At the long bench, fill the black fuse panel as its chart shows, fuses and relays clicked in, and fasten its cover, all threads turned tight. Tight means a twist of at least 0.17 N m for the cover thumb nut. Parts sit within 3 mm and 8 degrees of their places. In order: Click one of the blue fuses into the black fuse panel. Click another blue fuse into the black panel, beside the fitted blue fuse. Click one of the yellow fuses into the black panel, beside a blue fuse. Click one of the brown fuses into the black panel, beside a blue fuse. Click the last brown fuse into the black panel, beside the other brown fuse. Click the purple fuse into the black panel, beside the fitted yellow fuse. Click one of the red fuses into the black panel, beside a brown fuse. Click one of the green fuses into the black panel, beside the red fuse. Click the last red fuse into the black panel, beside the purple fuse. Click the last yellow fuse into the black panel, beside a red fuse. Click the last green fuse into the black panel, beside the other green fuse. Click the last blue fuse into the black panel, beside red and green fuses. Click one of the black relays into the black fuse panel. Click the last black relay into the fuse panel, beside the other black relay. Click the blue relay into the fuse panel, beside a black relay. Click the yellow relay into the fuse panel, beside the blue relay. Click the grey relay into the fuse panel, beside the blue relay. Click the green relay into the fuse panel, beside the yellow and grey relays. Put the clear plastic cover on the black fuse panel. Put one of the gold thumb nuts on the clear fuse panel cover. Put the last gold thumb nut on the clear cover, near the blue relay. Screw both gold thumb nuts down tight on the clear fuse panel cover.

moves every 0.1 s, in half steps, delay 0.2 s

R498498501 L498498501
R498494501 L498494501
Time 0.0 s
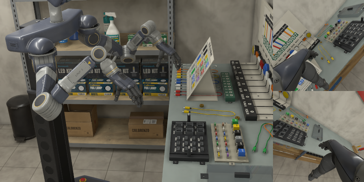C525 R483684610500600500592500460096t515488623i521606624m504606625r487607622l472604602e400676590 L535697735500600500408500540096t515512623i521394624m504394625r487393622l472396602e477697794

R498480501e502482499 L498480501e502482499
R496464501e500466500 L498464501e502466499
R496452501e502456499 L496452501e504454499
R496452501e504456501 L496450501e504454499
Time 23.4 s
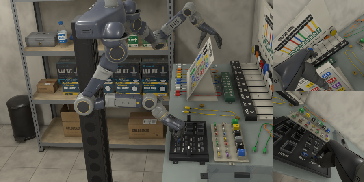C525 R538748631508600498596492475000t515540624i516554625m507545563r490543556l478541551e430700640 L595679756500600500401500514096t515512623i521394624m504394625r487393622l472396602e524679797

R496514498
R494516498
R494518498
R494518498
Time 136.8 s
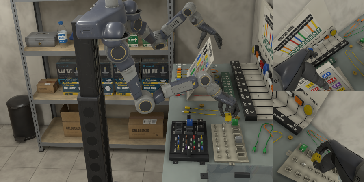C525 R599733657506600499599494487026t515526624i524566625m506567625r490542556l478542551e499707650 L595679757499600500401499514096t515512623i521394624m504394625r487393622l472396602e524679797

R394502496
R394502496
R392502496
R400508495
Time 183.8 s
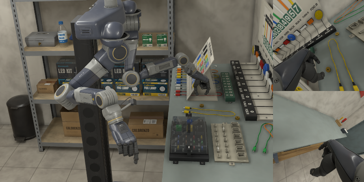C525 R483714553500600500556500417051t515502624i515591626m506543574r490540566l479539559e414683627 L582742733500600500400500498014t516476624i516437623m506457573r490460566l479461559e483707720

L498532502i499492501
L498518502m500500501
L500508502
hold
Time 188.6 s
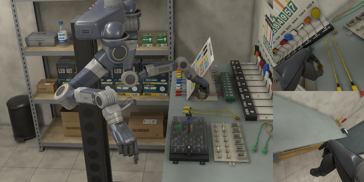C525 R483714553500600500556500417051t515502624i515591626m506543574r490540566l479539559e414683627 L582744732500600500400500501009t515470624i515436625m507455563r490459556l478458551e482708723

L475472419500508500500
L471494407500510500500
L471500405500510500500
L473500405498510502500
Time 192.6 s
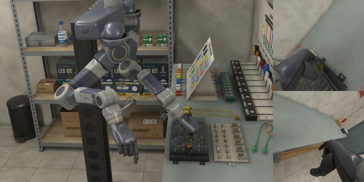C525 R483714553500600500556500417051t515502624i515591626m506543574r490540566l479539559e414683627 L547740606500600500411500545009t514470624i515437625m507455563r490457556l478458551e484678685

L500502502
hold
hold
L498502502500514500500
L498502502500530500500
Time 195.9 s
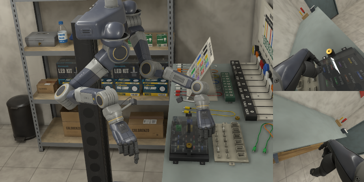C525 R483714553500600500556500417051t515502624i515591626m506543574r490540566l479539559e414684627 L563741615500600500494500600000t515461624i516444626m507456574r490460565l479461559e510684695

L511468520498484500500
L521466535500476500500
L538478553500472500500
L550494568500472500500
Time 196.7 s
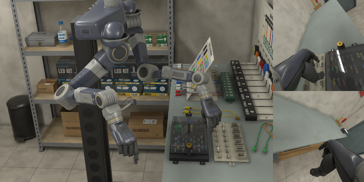C525 R483714553500600500556500417051t515502624i515591626m506543574r490540566l479539559e414684627 L574734629500600499467501594023t515479624i515427625m506457574r490460566l478461559e507691701

L561504582502470500500e510504512
L561504580500472500500e514504514
L563504580500472500500
L563504580500472500500
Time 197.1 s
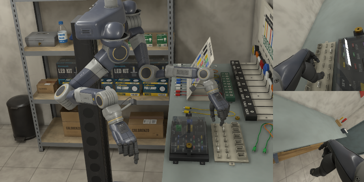C525 R483714553500600500556500417051t515502624i515591626m506543574r490540566l479539559e414683627 L588735646500600500447500585023t515479624i515427625m506457574r490460566l479461559e508693705

L561504582500472500500
L561506582500472500500
L561506580500472500500
L563504580500472498500
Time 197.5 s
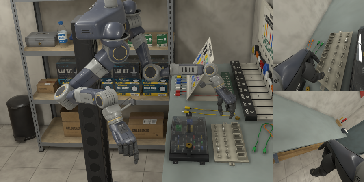C525 R483714553500600500556500417051t515502624i515591626m506543574r490540566l479539559e414684627 L600736661499600499432500574023t515479624i515427625m506457574r490460566l479461559e513694708

L563504580500470498500e532486509
L561508578500470500500e534482509
L548528564500472500500
L534550547502472500500
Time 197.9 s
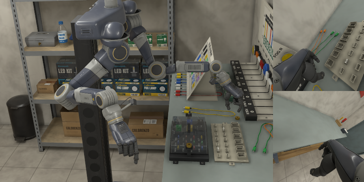C525 R483714553500600500556500417051t515502624i515591626m506543574r490540566l479539559e414683627 L616738681500600499416500555023t515479624i515427625m506457574r490460566l479461559e520692711

L517558525502474498500
L504552508500478498500
L496540500500486498500
L496524502
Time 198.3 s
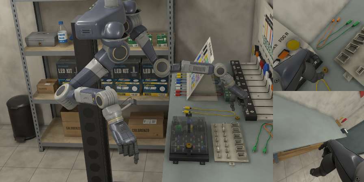C525 R483714553500600500556500417051t515502624i515591626m506543574r490540566l479539559e414683627 L625747691499600499407499536023t515479624i515427625m506457574r490460566l479461559e525690714

L498512502500500500500
hold
hold
hold
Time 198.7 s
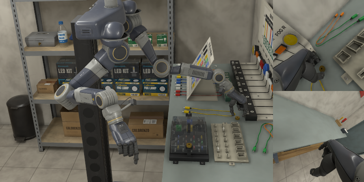C525 R483714552500600500556500417051t515502624i515591626m506543574r490540566l479539559e414683627 L624754691499600499405500531023t515479624i515427625m506457574r490460566l478461559e525691714

hold
hold
L496498502
hold
hold
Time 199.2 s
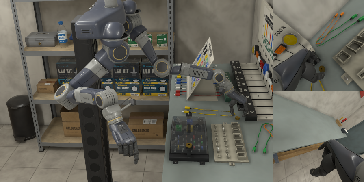C525 R483714553500600500556500417051t515502624i515591626m506543574r490540566l479539559e414683627 L624754691499600499405500531023t515479624i515427625m506457574r490460566l478461559e525691714

hold
L498512504
L498522506
L498522506500498498500
L500514506
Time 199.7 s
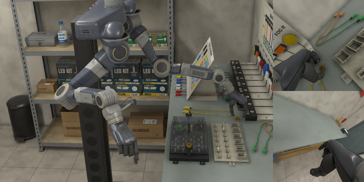C525 R483714553500600500556500417051t515502624i515591626m506543574r490540566l479539559e414683627 L624755691499600499405500531023t515479624i515427625m506457574r490460566l479461559e525691715

L500506504i499498501
Li499497501
Li499497501
Li499497500
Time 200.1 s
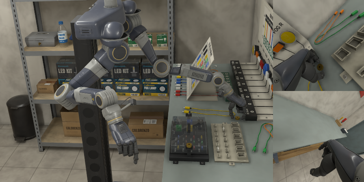C525 R482714553500600500556500417051t515502624i515591626m506543574r490540566l479539559e414683627 L624758692500600499405501530021t515479624i515429625m506457574r490460566l479461559e525692716

Lt500495500i499504500
L502500504i500506500
Lt500495500
L500498504t500496500i500507500
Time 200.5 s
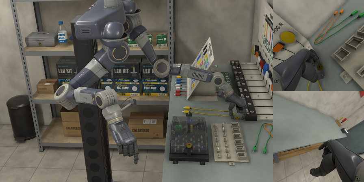C525 R483714553500600500556500417051t515502624i515591626m506543574r490540566l479539559e414683627 L624758692500600499405501530019t515477624i515429626m506457574r490460566l479461559e525692716

Lt500496500i500507500
Lt500496500i501507500
L498500502t500498500i500503499
Lt500496499i501506498
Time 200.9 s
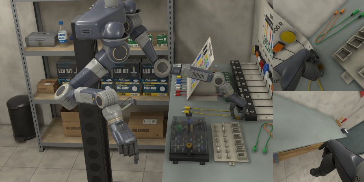C525 R483714553500600500556500417051t515502624i515591626m506543574r490540566l479539559e414683627 L624758692500600499405500530011t515473625i515436626m506457574r490460566l478461559e525691716

L498498502t500491498i501510497m501500498r500499498l500500498
L498490502t501488496i502513496m501500497r500500497l501500497
L498478502500498500500
L498460502500490500500t501487496m500500497r500500497l501499497
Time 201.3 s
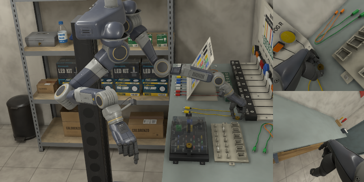C525 R483714553500600500556500417051t515502624i515591626m506543574r490540566l479539559e414683627 L624758692500600499405500530010t515472625i515438626m506456574r490460566l478461559e525691716

L498444502500480500500m500500497r500500497
L498426502500474500500t501489498i502511497m500500497l500500498e487490470
L494412500500472500500t501491498i502509497m500500497r500500497l500500498
L470416495502472500500t501489498i502511497m500500497l500500498
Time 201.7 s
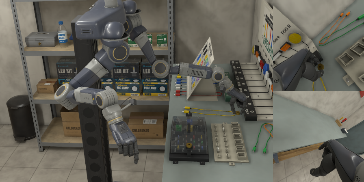C525 R483714553500600500556500417051t515502624i515591626m506543574r490540566l479539559e414683627 L624751692500600499403500522009t515472624i515439626m507456570r490460562l479460555e523692714

L440434492502472502500t501488497i501512496m500500497r500499497l500499498
L414464489500472502500i501512496m500500497l500499498
L398486488500472500500m500500497r500499498
L392498488500472500500m500499498r500499498l500499498
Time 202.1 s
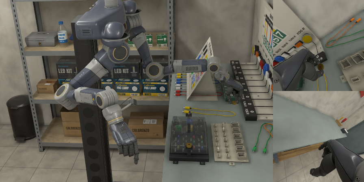C525 R483714552500600500556500417051t515502624i515591626m506543574r490540566l479539559e414683627 L616733691500600500400500499010t515472624i515439626m507456566r490459558l479459553e516692707

L391502486500472502500m500499498e420530511
L391502486500472502500e426524515
L391502486500474502500r499498499
L391500486502474502500
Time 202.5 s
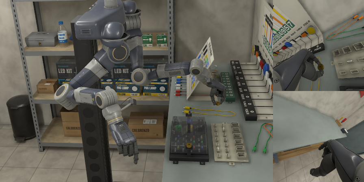C525 R482714553500600500556500417051t515502624i515591626m506543574r490540566l479539559e414683627 L596732688501600499402501480010t515472624i515439625m507455563r490458556l478458551e498700709

L393502486502472502500
L401502485500472502500
L413504487500472504500
L434514490500474504500
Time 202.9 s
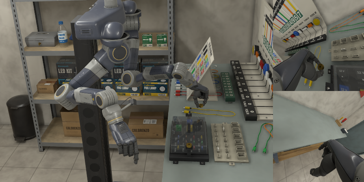C525 R483714553500600500556500417051t515502624i515591626m506543574r490540566l479539559e414683627 L573732684501600500408501461010t515472624i515439625m507455563r490457556l478458551e484704715

L454524496502476502500
L476524499500486502500t501489497i501510497
L492516500t501493498i501507498r500500501l500500501
Lt501494499i501505499m500500502r500501502l501501502
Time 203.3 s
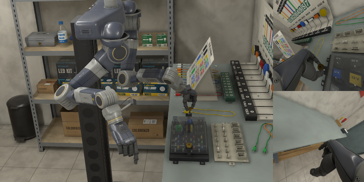C525 R482714553500600500556500417051t515502624i515591626m506543574r490540566l479539559e414683627 L558735682501600500418501442010t515472624i515439625m507455563r490457556l478458551e479705718

Lm500501503
L498500502500500500500r500501502l501501502
Li501507498m500500502
hold
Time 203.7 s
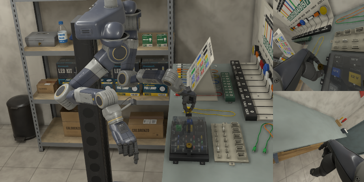C525 R483714553500600500556500417051t515502624i515591626m506543574r490540566l479539559e414683627 L557737682500600500419500442010t516472624i516438626m507456565r490458558l479459552e479706718

L498502504
L496504508e494500500
L496506508
L498508504
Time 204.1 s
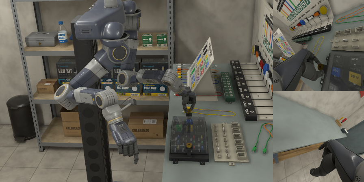C525 R483714553500600500556500417051t515502624i515591626m506543574r490540566l479539559e414684627 L557738682500600500419500442010t516472625i516438626m507456566r490458559l479459553e479706719

L500510502
L500508502
L498506502
L498506502
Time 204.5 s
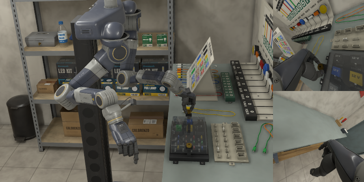C525 R482714553500600500556500417051t515502624i515591626m506543574r490540566l479539559e414684627 L557739683500600500419500442010t516472625i516438626m507456566r490458559l479459553e478706719

L498504502
hold
hold
L498500502500512500500t500493498i501508498
L500500502500532500500t500492498i501509498
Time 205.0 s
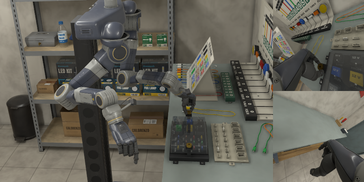C525 R483714553500600500556500417051t515502624i515591626m506543574r490540566l479539559e414684627 L557740683500600500419500442010t516472625i515438626m507456566r490458559l479459553e478706720

L500500502500564500500t500491497i501511497m500500498r500499499l500499499
L502500502500594500500t500491498r500499498l500499498
L502500502500606500500t500490497i502512496m500500498
L502500502500608500500t499489497i502513496
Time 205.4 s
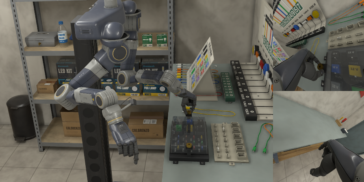C525 R483714552500600501556500417051t515502624i515591626m506543574r490540566l479539559e414684627 L557740683500600500410500457010t516471624i515438626m507456566r490458559l479459553e479709728

L500500502498600500500m499499499r500500499
L500500500498592500500
L500500500500588500500
L500500502500586500500
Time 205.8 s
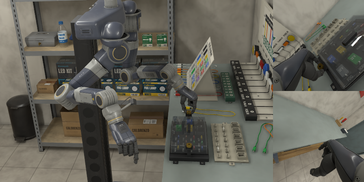C525 R483714553500600500556500417051t515502624i515591626m506543574r490540566l479539559e414684627 L558741683500600501408499540009t517470624i515438626m507455564r490457557l478458551e481712746

L500500502498584500500e520496453
L500500502498590500500
L500500502500596500500
L500500500500602500500
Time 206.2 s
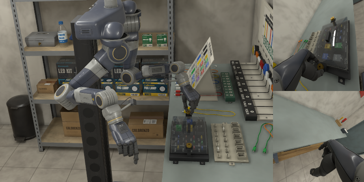C525 R482714552500600500556500417051t515502624i515591626m506543574r490540566l479539559e414683627 L558741682500600501444499583009t516470624i515438626m506455563r490457556l478458551e483712741

L500500500500606500500
L500498502500576500500
L500498502500532500500
L500500502500508500500
